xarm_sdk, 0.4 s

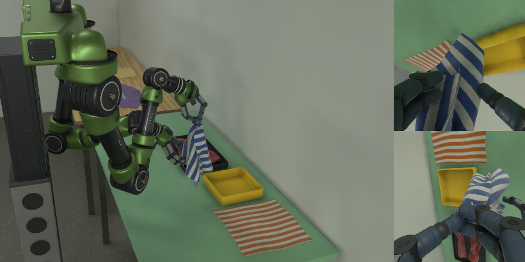R 477 8 397, 44 3 -90, -90 -6 -44, 0, tips 0 -5 142, 12 7 145, -12 6 145. L 442 78 198, 57 -42 -71, 60 80 0, 40, tips 0 29 145, 12 -28 147, -12 -28 146. Base. Camera -27 -1323 1014, 32 85 -43, 94 -34 3
right.set_servo_cartesian([477.1, 8.2, 397.0, -153.8, 0.0, -86.4])
right.set_gripper_position(0)
right.move_thumb(0.0, -5.1, 141.8)
right.move_index(11.5, 7.2, 145.1)
right.move_middle(-11.5, 6.3, 144.7)
left.set_servo_cartesian([442.1, 77.6, 198.1, 179.8, 44.9, 143.2])
left.set_gripper_position(270)
left.move_thumb(0.0, 29.2, 145.2)
left.move_index(11.5, -27.7, 146.5)
left.move_middle(-11.5, -28.1, 146.4)
base.move(0.0, 0.0, 0.0)

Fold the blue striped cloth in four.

right.set_servo_cartesian([477.0, 8.4, 397.1, -153.8, 0.0, -86.4])
right.move_thumb(0.0, 2.9, 137.9)
right.move_index(11.5, 0.1, 141.4)
right.move_middle(-11.5, -1.0, 141.4)
left.set_servo_cartesian([443.7, 76.9, 195.3, 179.9, 44.9, 143.3])
left.set_gripper_position(204)
left.move_thumb(0.0, 25.2, 145.2)
left.move_index(11.5, -22.7, 146.5)
left.move_middle(-11.5, -24.0, 146.3)
base.move(0.0, 0.1, 0.0)
